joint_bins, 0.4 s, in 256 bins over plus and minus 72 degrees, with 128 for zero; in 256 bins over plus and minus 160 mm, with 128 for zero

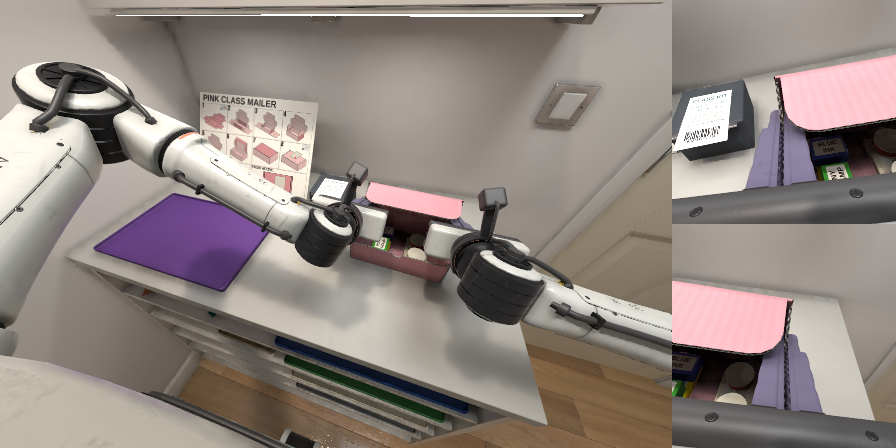R joints 69 34 -81 125 9 -95 84, 558 -113 128, 90 -4 -43, -5 -100 0, 2. L joints 106 28 -119 123 22 -77 111, 570 82 128, 90 -7 -43, -8 -100 -1, 2. Torso joints 327. Base. Head 17 43. Camera 149 25 451, 70 22 -68, 30 -95 0

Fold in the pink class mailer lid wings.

117 128 106 122 79 133 145 0 106 121 116 122 81 107 144 0 133 128 128 128 128 128
